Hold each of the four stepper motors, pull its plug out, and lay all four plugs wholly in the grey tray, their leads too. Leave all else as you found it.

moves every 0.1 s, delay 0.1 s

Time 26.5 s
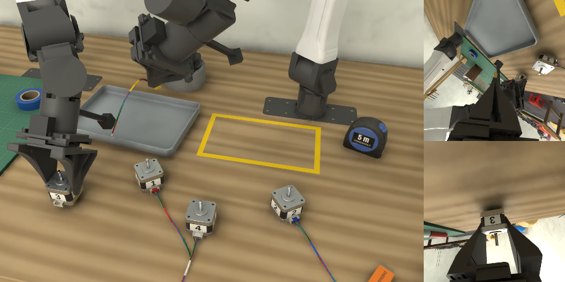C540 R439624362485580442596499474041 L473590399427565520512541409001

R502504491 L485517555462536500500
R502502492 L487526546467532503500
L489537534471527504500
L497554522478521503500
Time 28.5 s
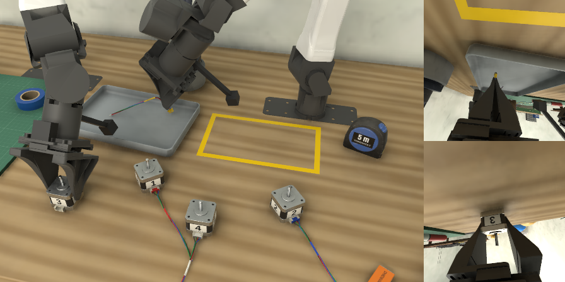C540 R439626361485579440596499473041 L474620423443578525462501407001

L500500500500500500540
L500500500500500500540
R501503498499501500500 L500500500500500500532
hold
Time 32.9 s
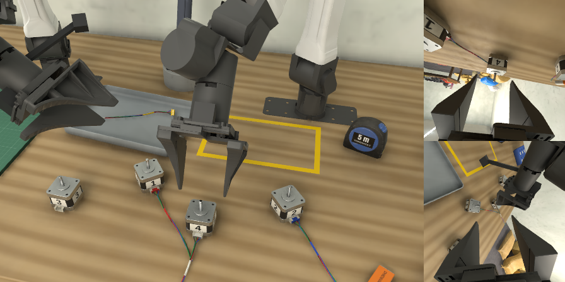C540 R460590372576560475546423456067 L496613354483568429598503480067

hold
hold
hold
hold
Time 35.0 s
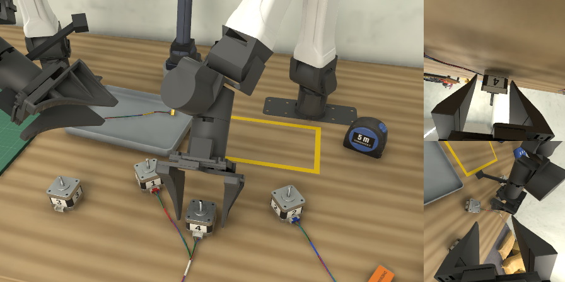C540 R460590372576560476546423456067 L495624348484567427598502479067

L503508502502501499460
L503508502502501499460
L503508502502500499460
R501504499502500499500 L502504501502501499490
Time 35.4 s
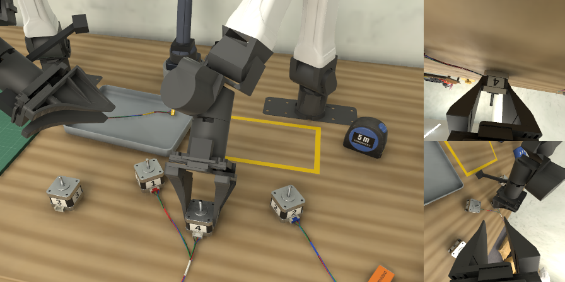C540 R460591373576560475546423456037 L495624348483567427598502479042

R507499497503498499500 L497487501501501503490
R515495493503497498500 L491467502501503508490
R523494489504495498500 L485447510504507514500
R530493484503494498500 L478429520508511521500
R534496481501494499500 L468414528510517532500
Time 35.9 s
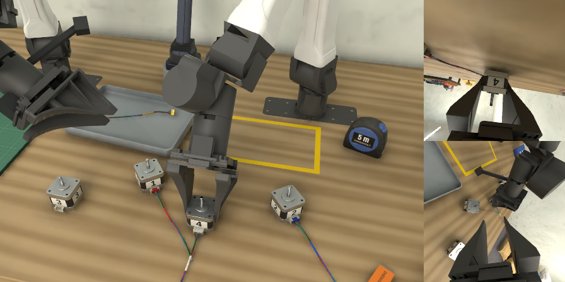C540 R463591371577560477547423456037 L496622351481569431597504477042

R533500480500495500500 L461409536512522541500
R529505481499497500500 L461419547515526546500
R524508483 L465434556518529546500
R518510487499500501500 L470448555518527541500
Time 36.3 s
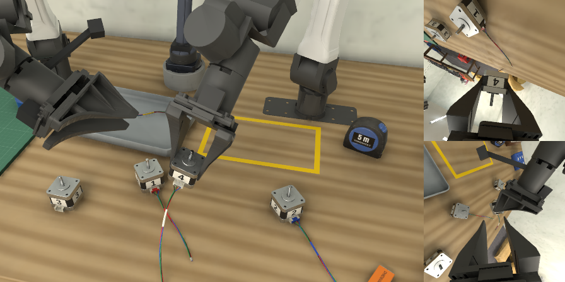C540 R471590367579559481548422460037 L489601357452564440588533465042

R513511490499501501500 L477459550516524535500
R509509491499501501500 L484471537
R506507492 L489476522506511518500
R504506493
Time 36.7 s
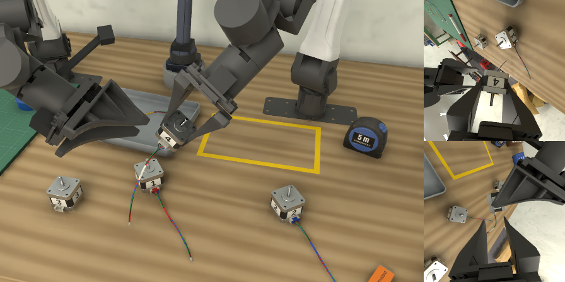C540 R474592366579559482549423460037 L484594369428557460569559458042

hold
hold
hold
hold
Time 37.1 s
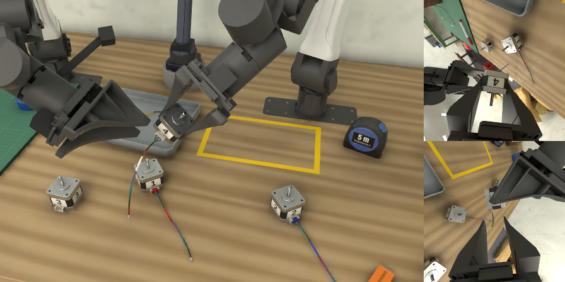C540 R475592365579559482549422460037 L484593371424555464565563458042

hold
hold
hold
hold
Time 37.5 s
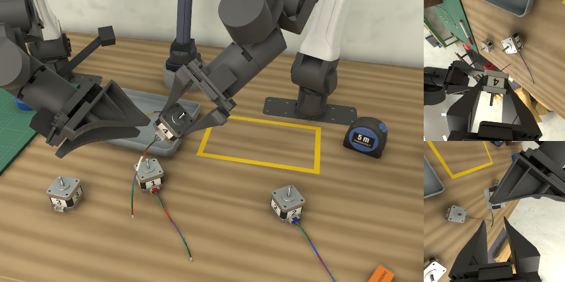C540 R475592365579559481549422460037 L484593371424555464565563458042

hold
R505510496502501500500
R508514496504502500500
R511520496505502500500
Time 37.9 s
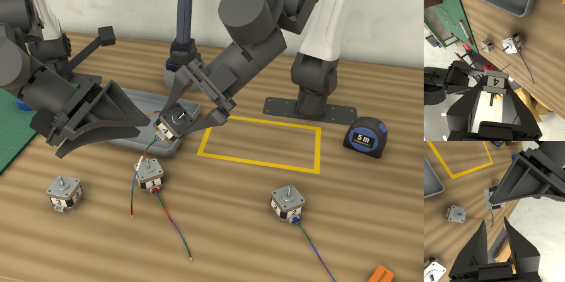C540 R475592365579559481549422460037 L484593371424555464565563458042

R513525496506503500500
R514526496506503500500
R513525496
R511522495504502501500
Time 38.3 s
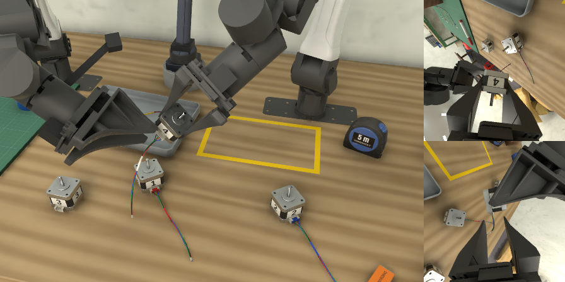C540 R478595365579559483548423457037 L484593371424555464565563458042

R509518495
R507514495
R505511496501501501500
hold
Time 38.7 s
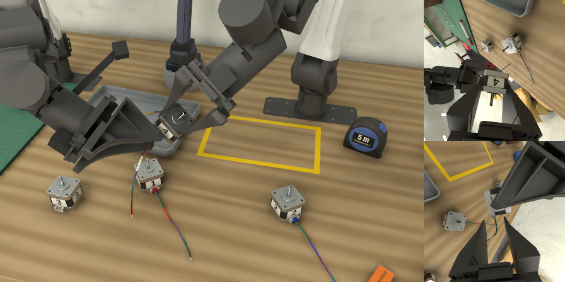C540 R479598364579559484548424455037 L484593371424555464565563458042

hold
hold
R503507497500501501462
hold
hold
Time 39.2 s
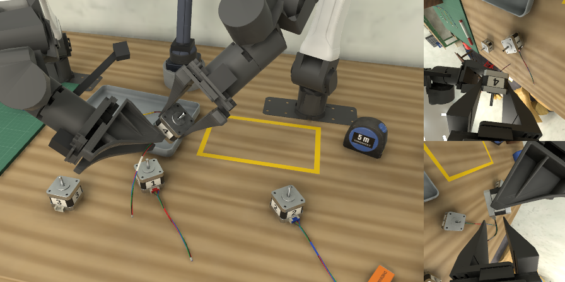C540 R480598364579559483547424455024 L484593371424555464565563458042

hold
hold
hold
hold
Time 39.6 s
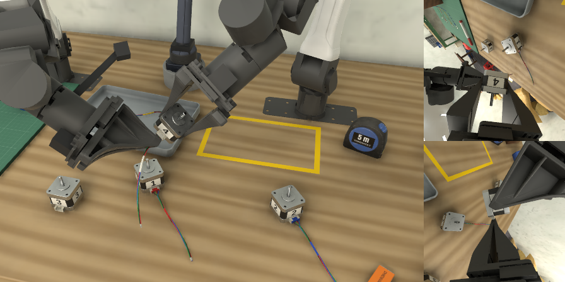C540 R480598364579559483547424456001 L484593371424555464565563458042

hold
hold
hold
hold
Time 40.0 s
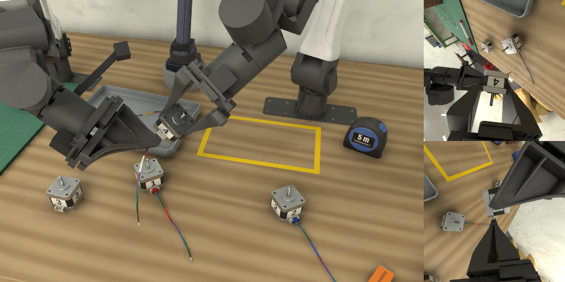C540 R480598364579559483547424456001 L484593371424555464565563458042

hold
R496500486496504502500 L495484505499503506500
R491494475492507503500 L496485513502505504500
R484490466488510505500 L497485521506507503500
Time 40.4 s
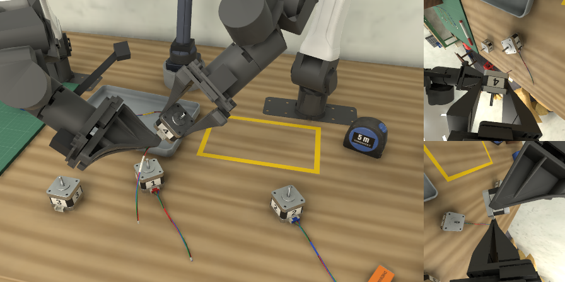C540 R480598364579559483547424456001 L484593371424555464565563458042

R479488458486513507500 L500486528509509502500
R473486450484515508500 L503488535512510500500
R467485444482518510500 L505490541515511499500
R462486439481520511500 L507494547518512499500
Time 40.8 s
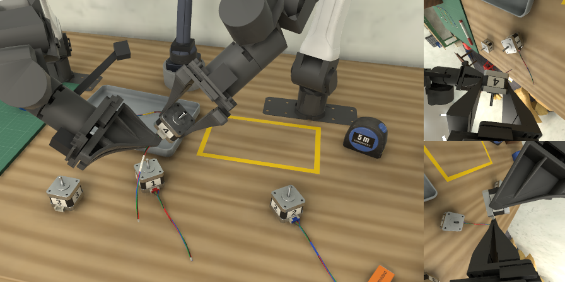C540 R479597363579559481547424456001 L483593372424555465565563458042

R459488437480521512500 L507497552519513498500
R459489438 L507499551519513499500
R474487458485513507500 L502494534
R492489479490506504500
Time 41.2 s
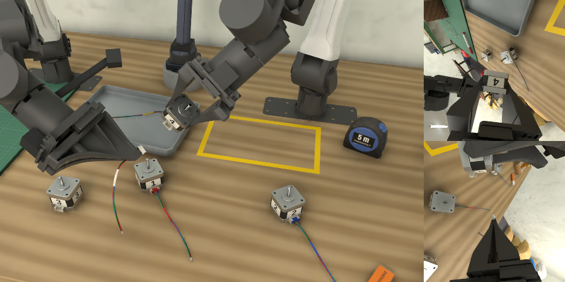C540 R470596350569562463546423457001 L486594381425563479566566463042

hold
hold
hold
hold
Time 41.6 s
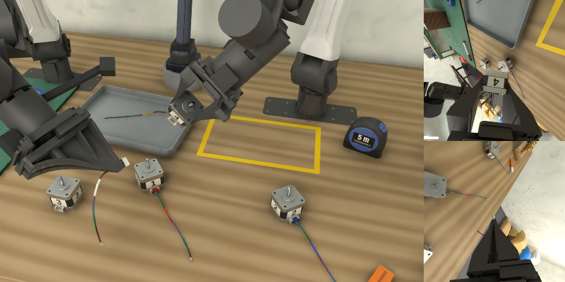C540 R469596348567563460547423457001 L487595384426565483566567465042

hold
hold
hold
hold
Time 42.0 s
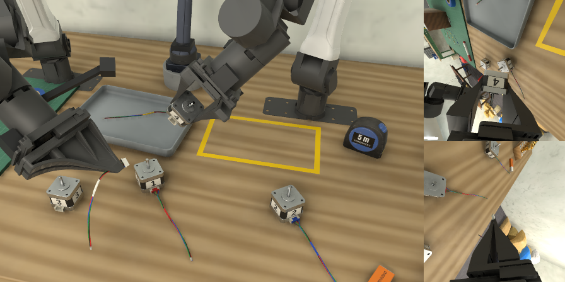C540 R469596348567563460547423457001 L487595384426565483566567465042

hold
hold
hold
hold
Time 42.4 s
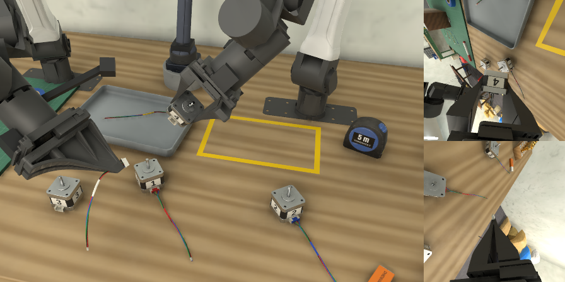C540 R469596348567563460547423457001 L487595384426565483566567465042

R500488512495492504500 L497491483490497499500
R498488530495483509500 L500498462482491492500
R494487549494473515500 L505503439473483484500
R490484566493465521500 L509506420465477477500
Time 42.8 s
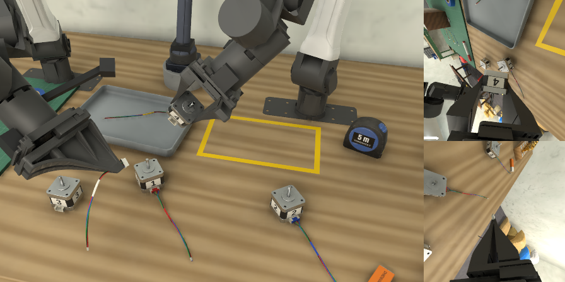C540 R468597348566563460549423459001 L487596383427566482567565465042

R487478577490458525500 L511506408459473473500
R484476583488454528500 L512505404456471472500
R482477585487452529500 L513510410457472472500
R479481586488452531500 L513518419461475474500
